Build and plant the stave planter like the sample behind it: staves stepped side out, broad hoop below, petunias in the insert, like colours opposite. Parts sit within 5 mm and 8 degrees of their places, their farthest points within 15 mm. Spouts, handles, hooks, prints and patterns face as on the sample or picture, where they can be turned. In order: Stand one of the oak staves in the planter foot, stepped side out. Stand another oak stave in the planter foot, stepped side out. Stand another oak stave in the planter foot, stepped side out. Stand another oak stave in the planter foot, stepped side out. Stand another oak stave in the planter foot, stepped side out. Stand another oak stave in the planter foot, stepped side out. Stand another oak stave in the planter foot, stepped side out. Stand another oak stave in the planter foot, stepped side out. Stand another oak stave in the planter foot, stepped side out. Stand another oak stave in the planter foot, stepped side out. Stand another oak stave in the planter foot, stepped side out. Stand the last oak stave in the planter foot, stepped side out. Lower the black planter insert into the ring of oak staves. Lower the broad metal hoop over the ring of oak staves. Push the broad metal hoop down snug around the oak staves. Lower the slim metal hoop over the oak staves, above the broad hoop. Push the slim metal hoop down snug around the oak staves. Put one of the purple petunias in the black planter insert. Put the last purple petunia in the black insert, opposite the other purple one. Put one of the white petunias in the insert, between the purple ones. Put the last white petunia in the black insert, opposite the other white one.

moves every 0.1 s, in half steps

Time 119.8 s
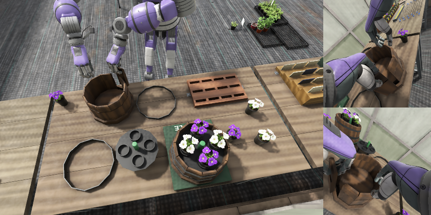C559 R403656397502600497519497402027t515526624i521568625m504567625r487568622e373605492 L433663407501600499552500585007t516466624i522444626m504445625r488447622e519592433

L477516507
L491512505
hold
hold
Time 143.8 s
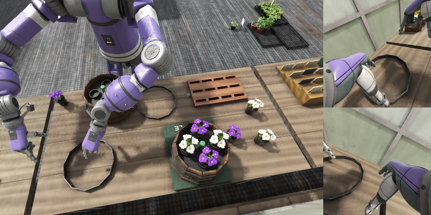C559 R359675304517599499504498400072t515487623i515606624m506543574r490540566e322615397 L415683308480598507535500594071t515512623i515395624m506456574r490460567e493602360

hold
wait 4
R510512497501504498500 L514506483501496502500
R519528492500510494500 L532514466501492504500t500495502i500506502
R533548486501516489500 L551522446502490506500t500494502
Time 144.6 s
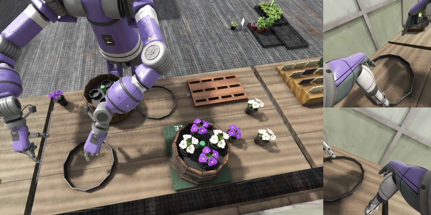C559 R361677303519598499500499400072t515487623i515606624m506543574r490540566e323617397 L418684305478597507532500595070t515511623i515396624m506456574r490460567e494603360

R543562483500520487500t500506502i500494502 L562526434502488508500
R546566485500522487500t500510503i500490503m500500498r500500499 L565532431502486508500t500497500
R540560486500520487500t500506501i500495501m500501500r500499500 L559538437502486508500t500499500
R526544490499514490500t500504501i500496501m500500499r500500499 L543534454500488506500e484526501
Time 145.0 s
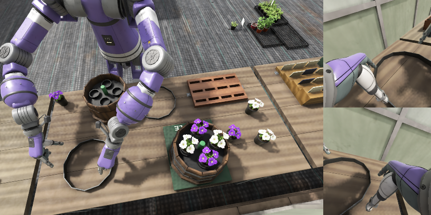C559 R371691300528596496485500401060t515495625i515597626m506543573r490540565e332626393 L431691290472596507523500597062t515505625i515401626m506456574r490460567e493608360

R513528496498510494500t500502500i500498500m500500498r500500498 L524524474499492504500
R504514499t500499499i500501499m500500501r500500501 L509510489
L503506497
Rm500500502
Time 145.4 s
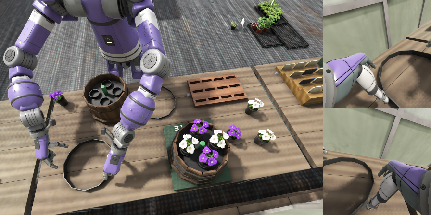C559 R373694299531595494481500402060t515496624i515598625m506544574r490540566e334629393 L435694287470595506520500598063t515506625i515401626m506456574r490460567e491611361

hold
hold
R502514501 L501514502
R507530502 L503530503
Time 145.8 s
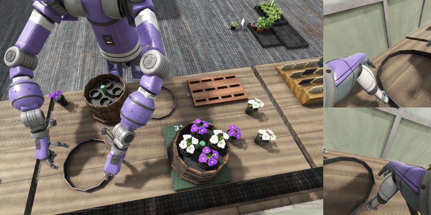C559 R373697299531595494481500402062t515495624i515599625m506543575r490540566e335629393 L435696287470595506520500598063t515506625i515401626m506456574r490460567e491612361

R507542502 L505542503
R502542501 L502542499
R504532501 L496534501
R508520500 L492520502
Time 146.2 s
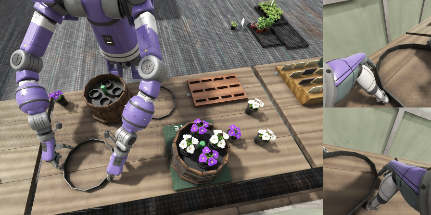C559 R374704299531595494481500402062t515495624i515599625m506543575r490540566e339633393 L435704287470595506520500598063t515506625i515401626m506456574r490460567e488619362

R513508496 L486508502
R516502497t500504500i500495500e510498491 L484504503t500498500i500502500
R516500497t500505501i500495501m500500499r500500499e508496491 L484500503t500496500i500504500
R518498497500500500500t500506501i500493501m500500497r500500497 L484500503t500501500
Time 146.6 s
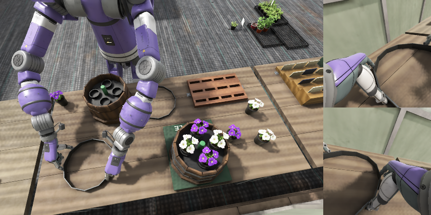C559 R377705299530595494480500402061t513495624i513598625m506544574r490540566e341633391 L432705288470595506519500598062t513506624i514401625m506456574r490460567e486619362

R516498497500500500500i501494502 L486500502t502498500i501501500
R514500498m500500497r500500497 Lt503494501i502505501m500500498r500500498
Rm500500497r500501498 L490500503501502502500m500500497r500500497
Lm500500497
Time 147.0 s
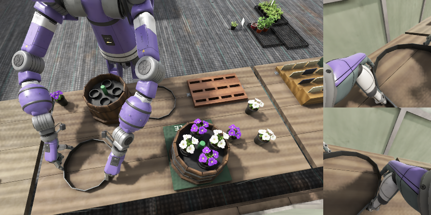C559 R377705299529595494480500402060t511495624i512598625m506544570r490541562e341633391 L432705288470595506519500598062t511506624i512401624m506456572r490460564e485619362

Rm500500498r500501498 Lm500500497r500500497
R511500501 L490498503
R511490501 L490488503
R511480501 L488478503i503505502m500500498r500499498e506474492
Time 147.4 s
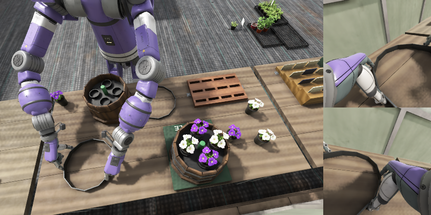C559 R377704299529595494480500402060t511496624i512597625m506544569r490541561e341633391 L432704288470595506519500598062t511506624i512401624m506456570r490460562e485619362

R511466503 L490466507e512462490
R511456509 L489458514
R510444520499500498500 L490446524501502502500e539460499
R509434533 L489436534e554462505
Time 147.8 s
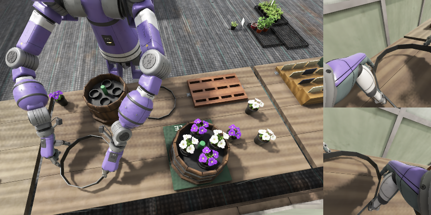C559 R377695302529595494479500402059t510496624i512597625m506544569r490541561e335630393 L432695291471595506519500598062t510505624i512401625m506456568r490459560e491611360

R511428538 L489426543
R512424540 L491424546
R512424540499496498500 L493424548501500502500
R511426536499492498500e465466516 L493426548501498502500
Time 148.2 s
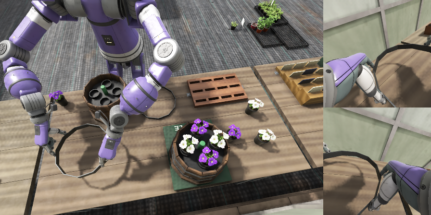C559 R377680311529595494479500402059t510496624i512597625m506544569r490541561e326625399 L432679300471595505518500598062t510505624i512401625m506456568r490459560e503603363

R510426535499492498500e467462514 L492426550501498502500
R509428537499492498500 L490428553501498502500
R509432545 L491432555e532462516
R509432552 L490434557e530460516
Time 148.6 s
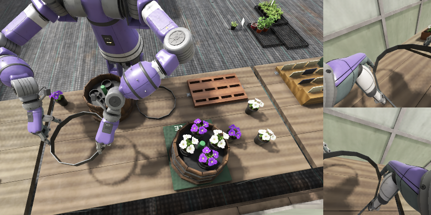C559 R377665319529595494482499402059t510496624i512597625m506544569r490541561e318618403 L432665310470595504515501599062t510505624i512401625m506456568r490459560e512595367

R511440559501498498500 L493442560
R516452562501500498500 L495452560502506501500
R517458558499502498500 L496458551
R516466547 L496468543501506502500
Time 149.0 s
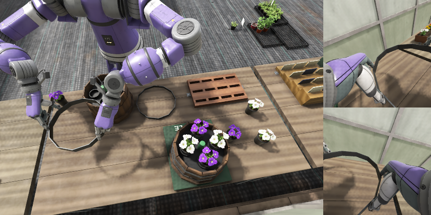C559 R378656332529595494480500402059t510496624i511597625m506544569r490541561e313614409 L433656321470595505517500599062t509505624i512401625m506456568r490459560e519590371

R513478532501500498500 L494478531501506502500
R512484519 L493484519
hold
hold
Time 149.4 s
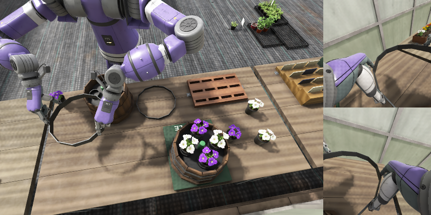C559 R379654335530595494479500402059t509496624i511597625m506544569r490541561e311613411 L433653324470595505518500598062t509505624i512401625m506456568r490459560e521589373

L491496505
hold
R509496502 B499500501
B492499505
B479496512
B465493521
